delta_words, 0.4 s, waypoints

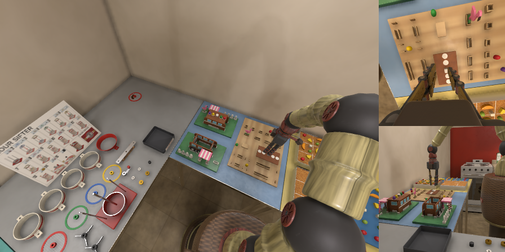R 475 828 431, -1 100 0, 55 1 83, 33. Base. Camera 935, 0 81 59, 100 0 0

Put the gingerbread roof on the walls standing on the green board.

R right 32 down 37 away 2 ccw 7 B500500500
